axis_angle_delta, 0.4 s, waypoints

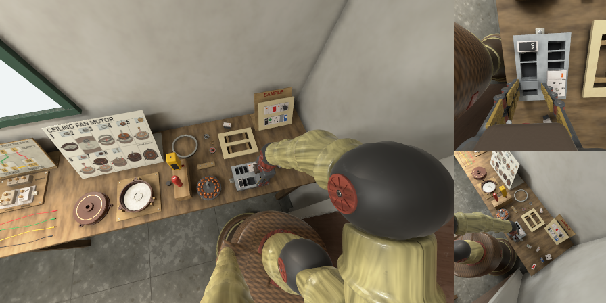R 326 155 67, 0 0 -100, 83 55 0, 53. Camera 32 215 915, 39 15 -91, 35 -94 0

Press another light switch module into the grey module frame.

position: 6.6 -3.8 4.6; rotation: 0.02 -0.01 1.00 5.5; gripper: 6.1
